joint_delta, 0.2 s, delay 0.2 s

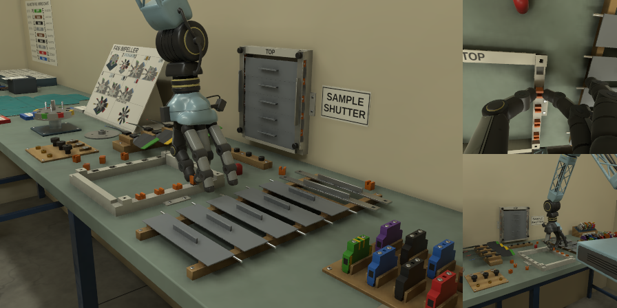R joints -18 32 -7 122 -5 26 96, 597 82 896, 2 -11 -99, 18 -98 11, 8, tips 0 -18 175, 30 94 176, 0 14 177, -30 94 176. Torso joints 522. Camera 214 -790 1225, 46 84 -29, 88 -48 0

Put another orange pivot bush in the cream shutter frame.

R500506500501500492500492t500510496i500500500m500485494r500500500
